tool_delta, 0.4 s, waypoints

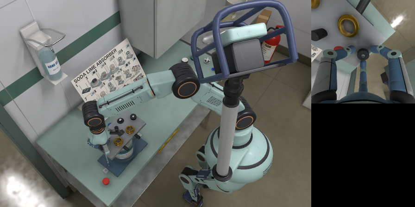R -225 1061 553, 0 100 0, -50 0 -87, 42, tips 0 -29 146, 25 15 146, -25 15 146. Base. Camera 1283, 0 80 60, 100 0 0

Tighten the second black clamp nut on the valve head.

R500500499499500398501t500499500i501501500m500500500 B500500500
